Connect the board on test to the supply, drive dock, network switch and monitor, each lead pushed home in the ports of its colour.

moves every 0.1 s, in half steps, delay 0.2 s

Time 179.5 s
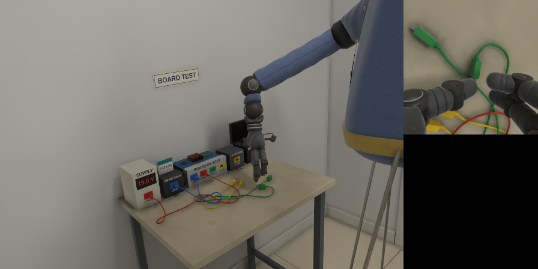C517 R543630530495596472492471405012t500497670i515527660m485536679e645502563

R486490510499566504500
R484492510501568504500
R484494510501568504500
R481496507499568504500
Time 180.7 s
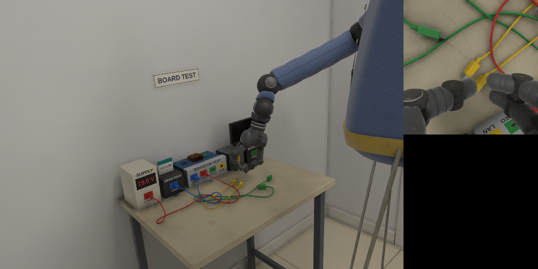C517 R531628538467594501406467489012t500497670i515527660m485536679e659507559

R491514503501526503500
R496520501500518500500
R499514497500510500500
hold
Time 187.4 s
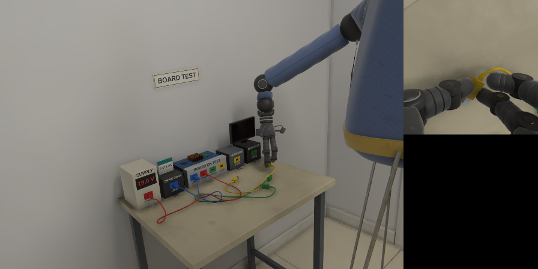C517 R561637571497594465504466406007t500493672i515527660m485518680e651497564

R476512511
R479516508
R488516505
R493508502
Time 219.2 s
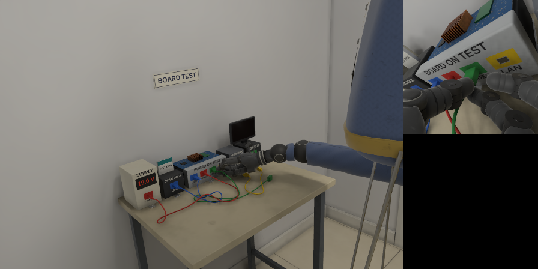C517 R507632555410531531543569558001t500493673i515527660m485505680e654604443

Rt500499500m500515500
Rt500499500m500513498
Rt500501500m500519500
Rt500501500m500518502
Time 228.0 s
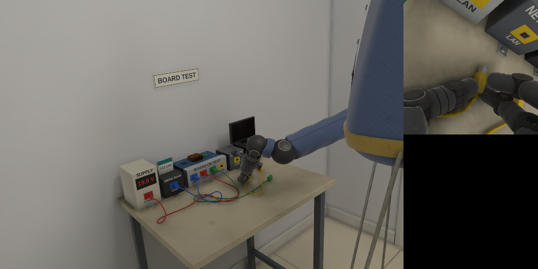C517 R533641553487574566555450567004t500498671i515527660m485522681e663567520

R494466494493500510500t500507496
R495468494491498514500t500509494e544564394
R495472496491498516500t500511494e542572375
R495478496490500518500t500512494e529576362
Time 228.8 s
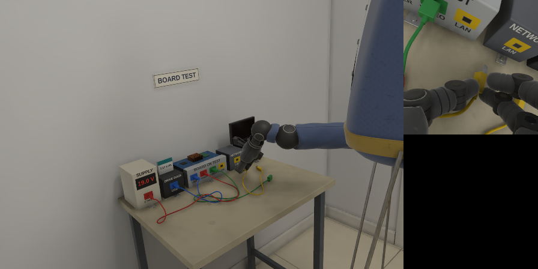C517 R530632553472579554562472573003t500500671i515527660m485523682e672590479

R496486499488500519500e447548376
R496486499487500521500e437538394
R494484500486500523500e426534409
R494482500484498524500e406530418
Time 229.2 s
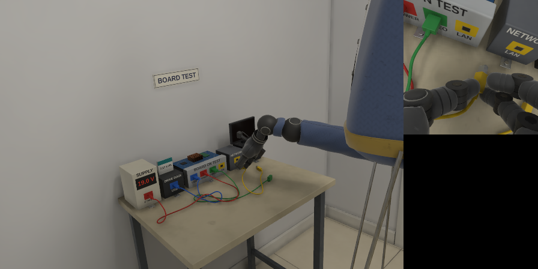C517 R529629553461579547565488575002t500500671i515527660m485523682e662601453

R494480500483498526500e405522443
R494482498481498526500e435510481
R494482498478498529500e461504517
R491474501470498541500e469500532
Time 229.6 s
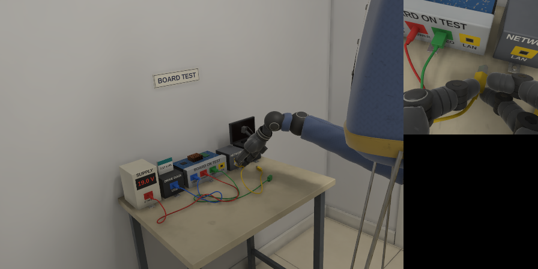C517 R528626553446575538565509576002t500500671i515527660m485523682e646605440

R489474503463496549500e473500533
R487482502460496553500
R487498502462496553500
R487512502465496550500
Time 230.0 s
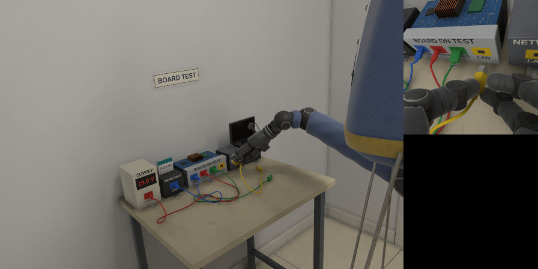C517 R525622554423561520555546570002t500500671i515527660m485523682e640606444

R486520504469496545500e504496522
R487526507474498536500e516494528
R491528510481500528500e507496525
R488528511488500517500
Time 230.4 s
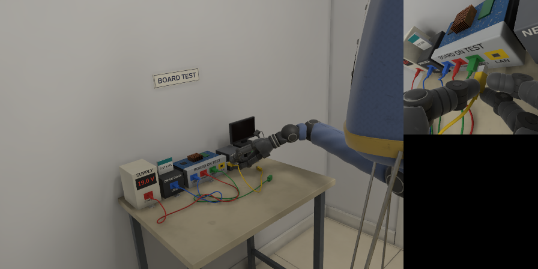C517 R521626554407536507534575557002t500500671i515527660m485523682e640605448

R486522510494500511500
R492510506
hold
R501496498
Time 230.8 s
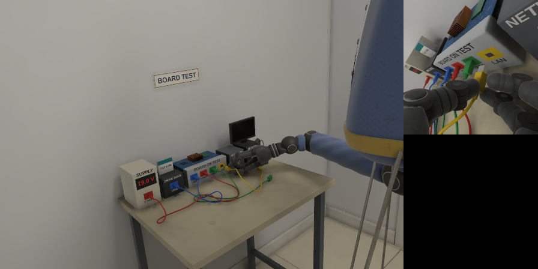C517 R519631557404528505526581552002t500500671i515527660m485523682e638605450

hold
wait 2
R500498500
hold
hold
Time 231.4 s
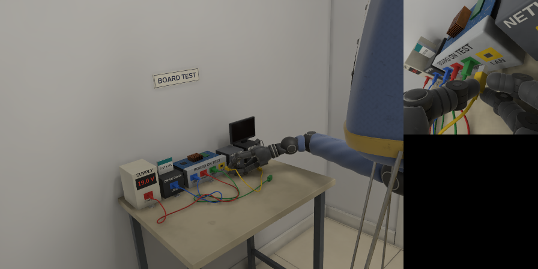C517 R519631557404528505526581552002t500500671i515527660m485523682e638605450

hold
R496496505505500491500
R490494512509498484500
R489492513508498488500
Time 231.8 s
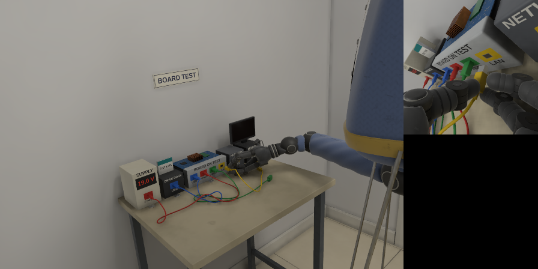C517 R519631557404528505527581552002t500500671i515527660m485523682e638605451

R491496510504500495500
R494498506
R494496505
R494496505
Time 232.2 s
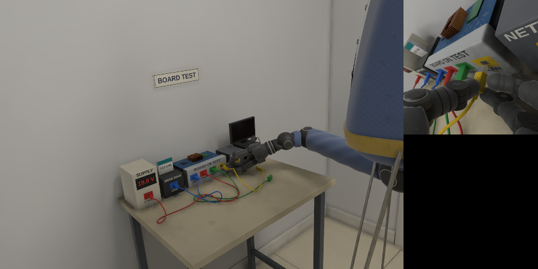C517 R517631560407535506532576556002t500500671i515527660m485523682e637604454

R494496505
R494496505
R494496505
R494496506
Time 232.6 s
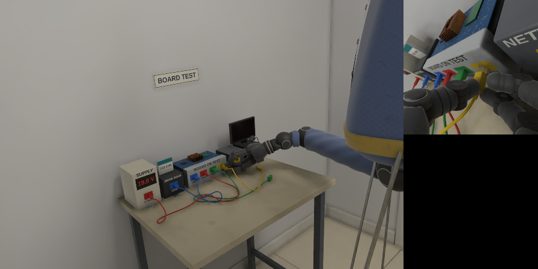C517 R516631561407535506532576556002t500500671i515527660m485523682e637604456

R492496506
R494496505
hold
hold
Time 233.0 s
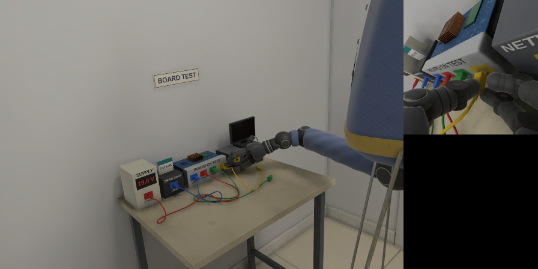C517 R515630562407535506532576556002t500500671i515527660m485523682e636604457

hold
R496498499
R497498497
hold
R499496497
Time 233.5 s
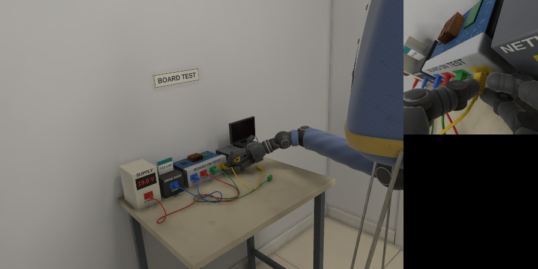C517 R516631563407535506532576556002t500500671i515527660m485523682e636604457

hold
hold
Rt500500498m500509500
Rt500500497m500520500
Rt500499498m500520499
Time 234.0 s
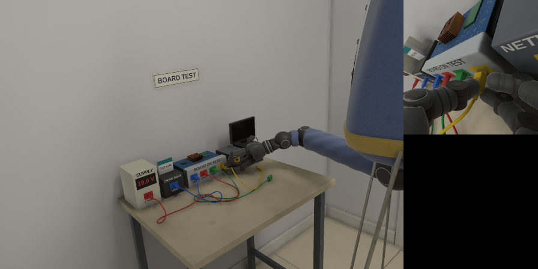C517 R516631562407535506532576556002t500500671i515527660m485524682e636604457

Rt500498500m500514500
Rt500498502m500498500
Rt500499504m500492501
Rt500501501m500491500
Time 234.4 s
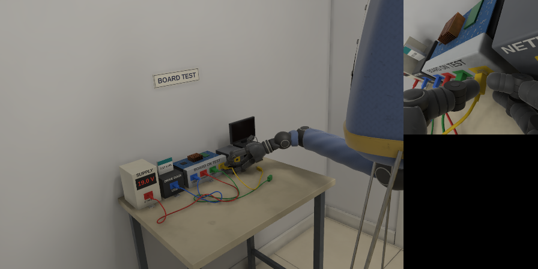C517 R515630563407535506532576556014t500499669i515527660m485544682e636604457

Rt500502499m500495500
Rt500503497
Rt500504496
Rt500503498m500499500
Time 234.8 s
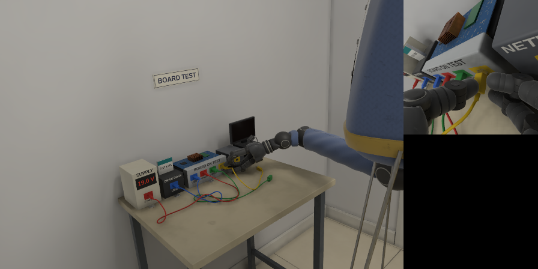C517 R515630562407535506532576556009t500500670i515527660m485535682e636604457

Rt500501500
R501498496t500499503
R507496490500504500500t500497504
R516492482500508500500t500496505
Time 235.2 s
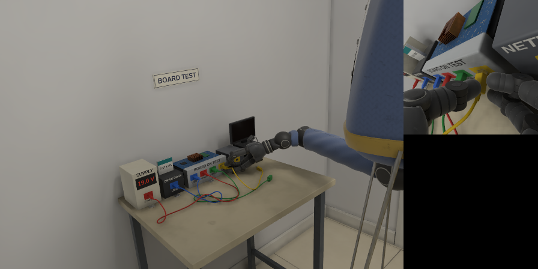C517 R515630562407535506532576556007t500501670i515527660m485534682e636604457

R520490477500510500500t500496504
R519486479500508500500t500501499m500501499
R509476484500506500500t500503496m500502498
R497464495t500503496m500502497
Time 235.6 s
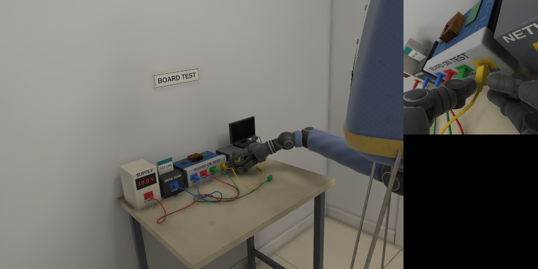C517 R519629559407535511536576554011t500497674i515527660m485534682e638605448

R491472501t500502498
R491488503t500501499m500502498
R493496502
R494494500
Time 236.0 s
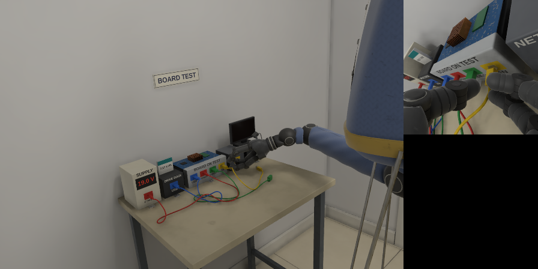C517 R518625559407535513536576553008t500500670i515527660m485536679e637605448

R494494500
R494494500
R493496502
R492496506m500499500
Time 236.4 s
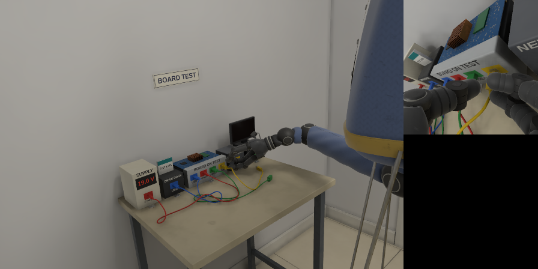C517 R517624560407535513536576553009t500501670i515527660m485537678e637605448

R489496507
R489496507m500498501
R490496505m500497501
R490494505m500495501
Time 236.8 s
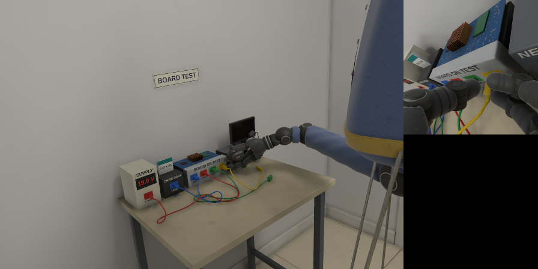C517 R515624561407536513537576553009t500501670i515527660m485538678e635605450

R491494501m500493500
R495496496m500491498
R502498488m500490497
R510498482m500490496
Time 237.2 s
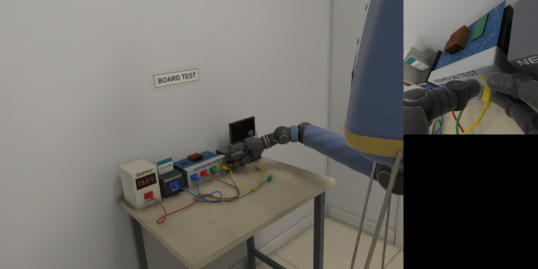C517 R514624563408536513537576553009t500501670i515527660m485538679e635605452

R515498478m500492496
R520498475m500498498e508502482
R528496463m500502501
R540490460m500506503
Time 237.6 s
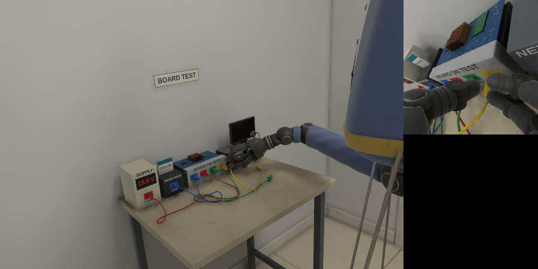C517 R517624559407535512536576553005t500501670i515527660m485529675e637605448

R531490470m500506503
R513494485
hold
hold
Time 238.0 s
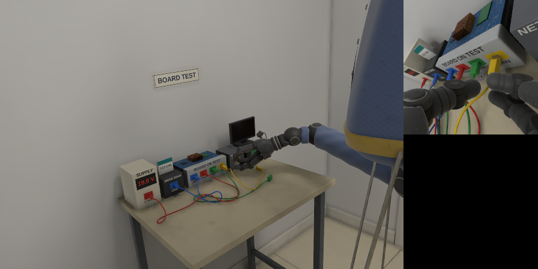C517 R523623554407535513536576553008t500501670i515527660m485536678e641606442

R496514507
R491530514
R484534516
R477526514
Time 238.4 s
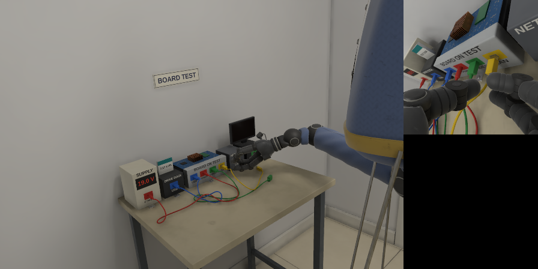C517 R522627555407535513536576553008t500501670i515527660m485536678e640606444

R474514511
R473506506
R480500504
R486496504
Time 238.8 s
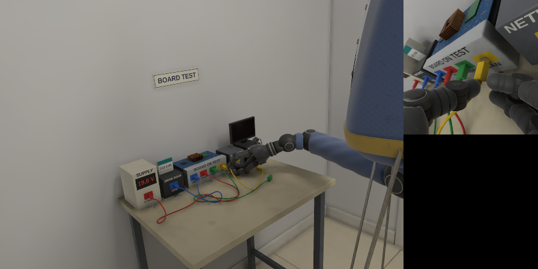C517 R517631558407535512536577553008t500501670i515527660m485536678e636605446

hold
R498496499
hold
hold
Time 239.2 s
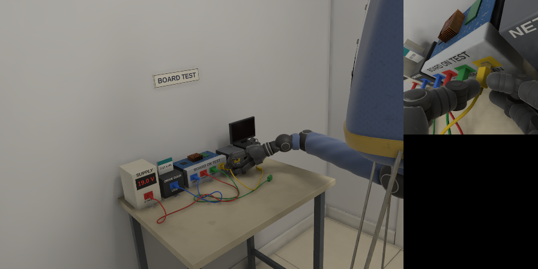C517 R515631559407535513536576553008t500501670i515527660m485536678e635605447

Rm500483501
Rt500499500m500484502
Rt500498501m500483500
Rt500497501m500484498
Rt500499500m500479496
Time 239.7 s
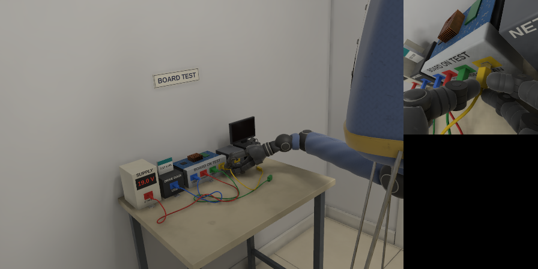C517 R515631559407535513536576553002t500500670i515527660m485522680e635605447

R501496498t500501500m500479495
Rt500504500m500477492
Rt500507499m500475489
Rm500476488
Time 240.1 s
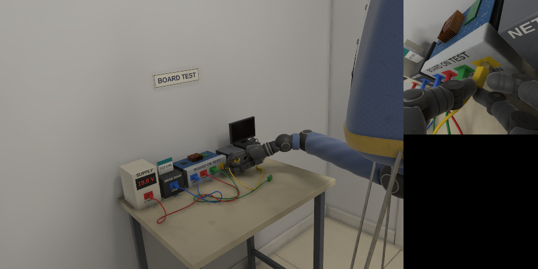C517 R515631559407535513536576553002t500495672i515527660m485512680e635605447

Rm500479489
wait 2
R500500500
R503502503
R505502506
R504502508
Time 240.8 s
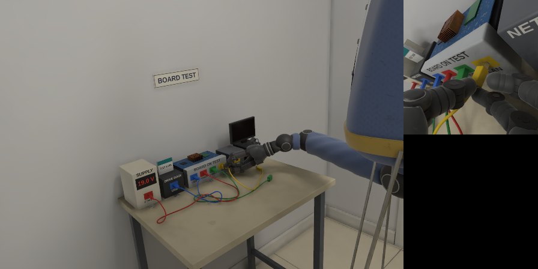C517 R516631559407535513536576554001t500496674i515527660m485512680e636605448

R501502509
R497500510
R493498510m500499498
R490498512m500499497
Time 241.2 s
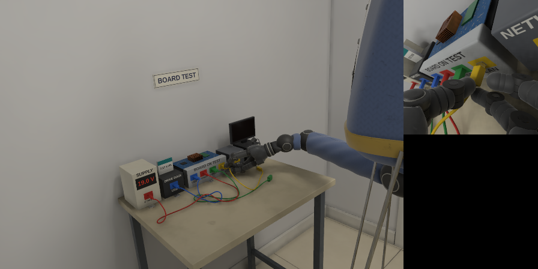C517 R516632560407535512536576554002t500495674i515527660m485511679e636605449

Rm500498496
Rm500493494
Rm500488494
Rm500483494
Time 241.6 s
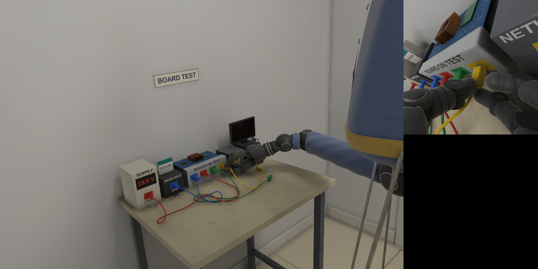C517 R516632561407535512536576553002t500497673i515527660m485516678e635605450

hold
hold
R492500506
R491500510
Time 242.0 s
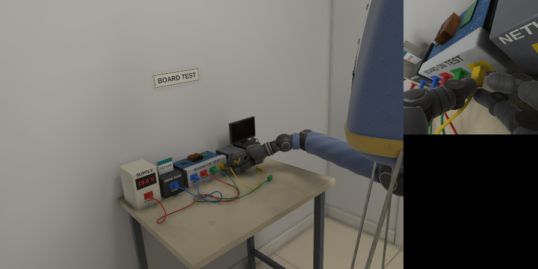C517 R516632561407535512536576553002t500497673i515527660m485514678e635605450

R488500511
R486500512m500494500
R484500516m500491499
R482502517m500487498
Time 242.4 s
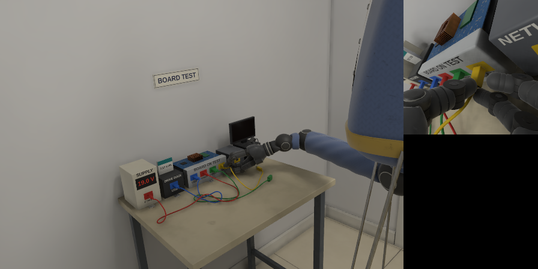C517 R515632562407535512536576554002t500496673i515527660m485514679e635605451

Rm500483496
R483502515502502501500m500481493
Rm500479490
hold
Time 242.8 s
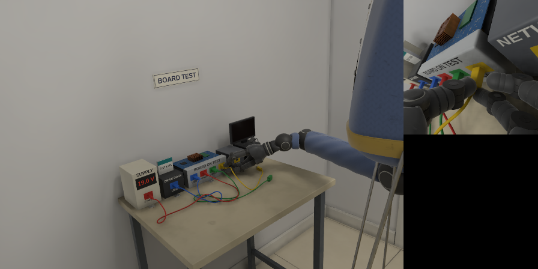C517 R516632562407535512536576554002t500495673i515527660m485512680e635605452

hold
R490498505
R496498499
R497498497
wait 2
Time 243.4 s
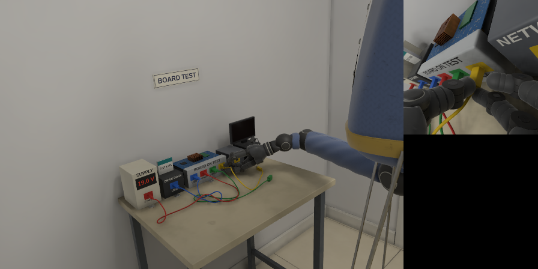C517 R516632562407535512536576554002t500495674i515527660m485512680e636605450

Rt500499500m500517500
Rt500499500m500513498
Rt500499500m500513497
Rt500500501m500519500
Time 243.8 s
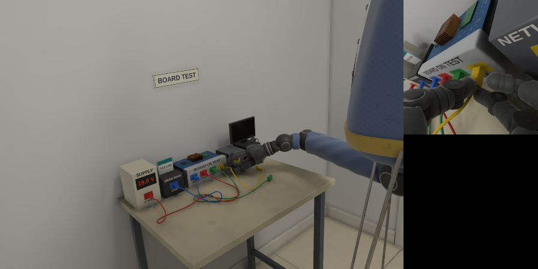C517 R516632562407535513536576554006t500495673i515527660m485521679e635605450

R498500499m500512502
Rm500506503
hold
Rm500498502
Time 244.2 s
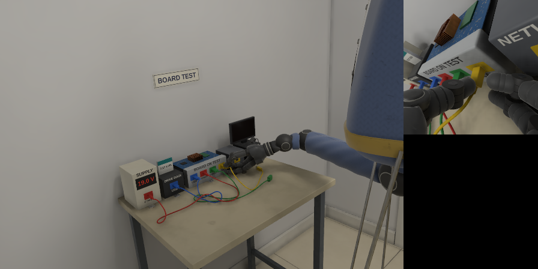C517 R516632562407535513536576554014t500495674i515527660m485536680e635605450

Rm500499500
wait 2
R508498500
R516496501
R525494501
R528488498t500501499e510500501
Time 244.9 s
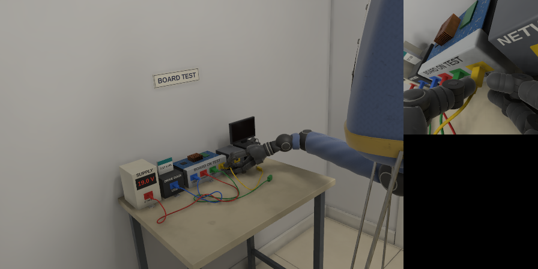C517 R517632562407535513536576554014t500494674i515527660m485534681e637605450

R529476494501500498500m500501499
R526466489501500496500
R531454489506500489500m500502498
R533450487512502481500
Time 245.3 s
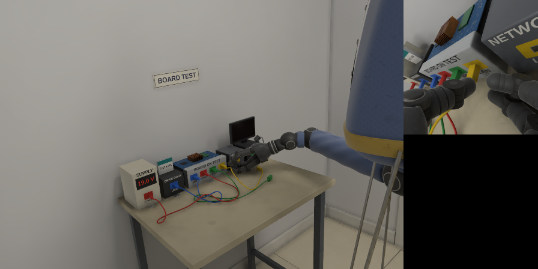C517 R522629562408536513537576554013t500495673i515527660m485535680e640605449

R536452486519504466500
R538460485526504452500
R541476484531506443500
R541492484533506441500e530496497
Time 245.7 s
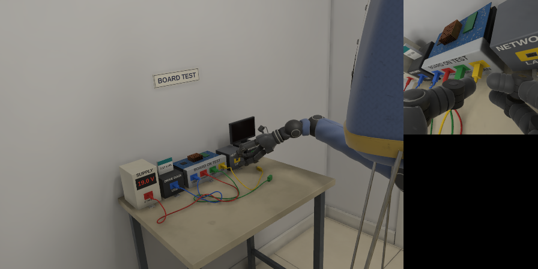C517 R530620560416551520551562560014t500495673i515527660m485536678e648604448

R538508485533506443500e523498486
R533516487529506446500e522500476
R527518488524504457500e525498472
R521516488516504469500e537494489
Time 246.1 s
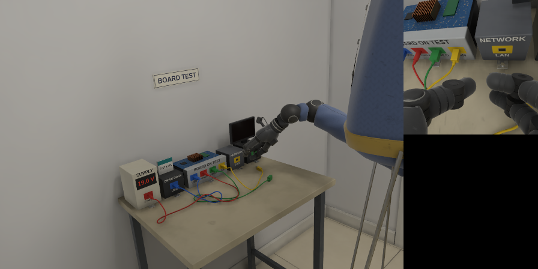C517 R539620558443574537571521567014t500495673i515527660m485537678e654604445

R515512492511502478500
R514510496510502480500
R512508495512502483500
R513508493512502483500
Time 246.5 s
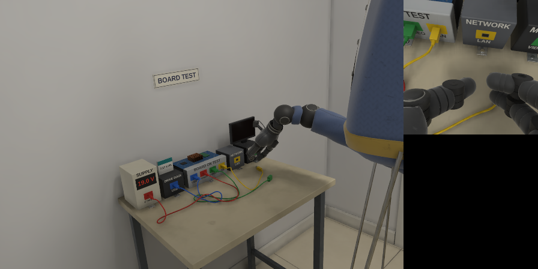C517 R544623557461579546575498567014t500495673i515527660m485537678e664601448

R511506493512502483500
R510504495510502482500
R510504495509502484500
R510504495509502484500e536436612
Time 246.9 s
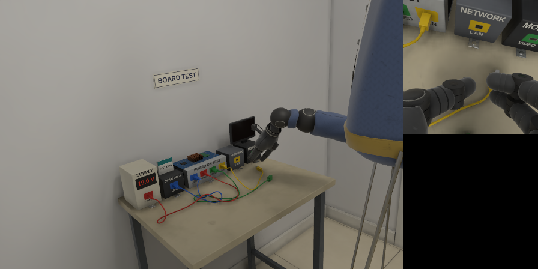C517 R546626556472580553574483565014t500495673i515527660m485537678e683589472

R508504494509502484500e520434611
R509506492509502484500e504436606
R509506492510500482500e490430610
R509512492508500482500e477430606
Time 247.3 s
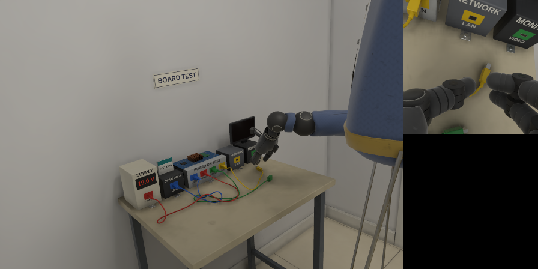C517 R549627556483579559573470562014t500495673i515527660m485537678e688572500

R509514497508502482500e468436595
R506518500507502483500e466460563
R500524500504502487500e469490530
R499518497502500492500
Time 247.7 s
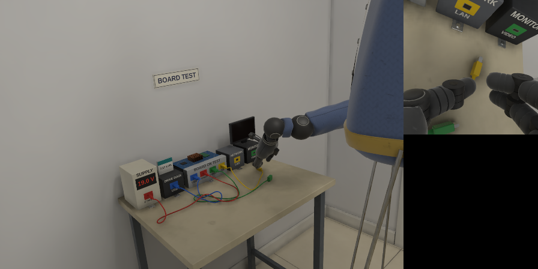C517 R553630557494575566569456557014t500495673i515527660m485537678e682554524

hold
hold
hold
hold
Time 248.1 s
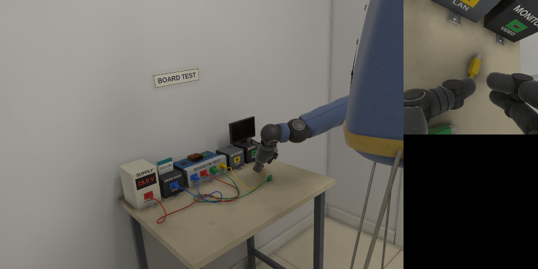C517 R553633557497574567567451556014t500495673i515527660m485537678e679553527

hold
R499498497501500498500
hold
R499496496
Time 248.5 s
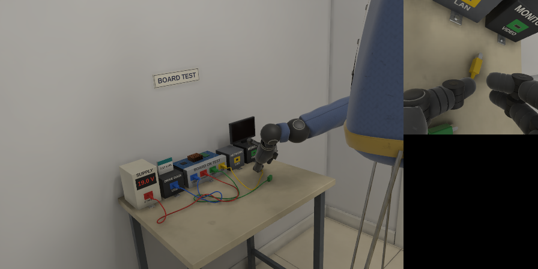C517 R552633557497574567567452557014t500495673i515527660m485537678e679554527

hold
hold
Rt500505496
hold
hold
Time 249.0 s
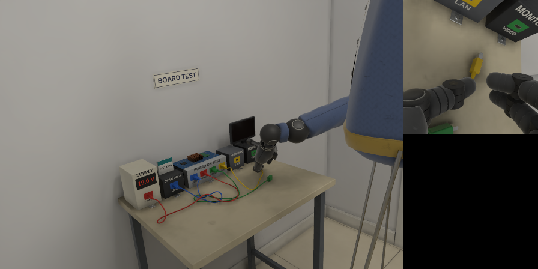C517 R552633557498574567566451557014t500495673i515527660m485537678e679554527

hold
Rt500501500
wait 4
R493508517
R485518535
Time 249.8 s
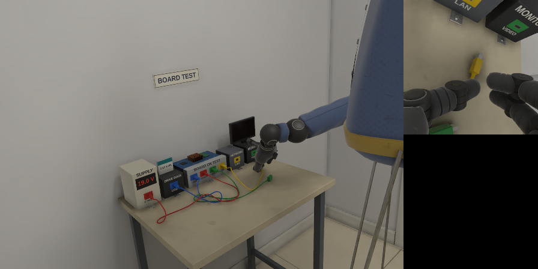C517 R552633557498574567566451557009t500501670i515527660m485537678e679554527

R484524539500502500500
R485524533
R491522520
R496520505
